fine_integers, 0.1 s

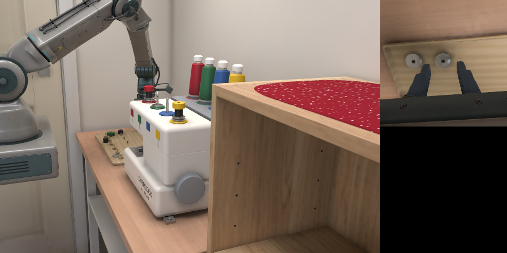R 522 253 750, 0 0 -100, 1 -100 0, 41. Camera 114 -1116 1160, 38 88 -27, 92 -39 2
52181,25312,75000,31394,121,37,4105

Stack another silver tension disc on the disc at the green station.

52220,25415,73586,31393,118,46,4105
